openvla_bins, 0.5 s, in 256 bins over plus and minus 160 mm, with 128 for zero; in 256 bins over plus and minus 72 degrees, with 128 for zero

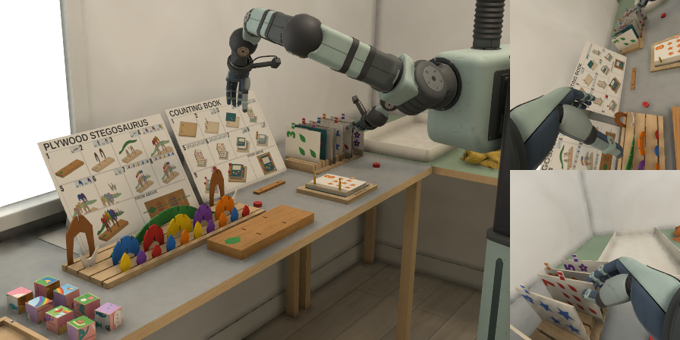R 338 -154 2409, -67 32 67, 63 -24 74, 7, tips 13 29 104, 20 49 106, 5 50 106, -8 34 56. L -37 -172 1807, 0 96 29, 22 28 -93, 81, tips 13 10 103, 18 -89 104, 3 -89 105, -11 -90 102. Base. Camera 694, 0 -96 -30

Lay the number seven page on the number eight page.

128 128 128 128 128 128 0 128 131 128 128 123 128 128 123 128 128 128 128 128 128 128 128 128 128 255 128 128 128 128 128 128 128 128 128 128 128 128 128 128 128
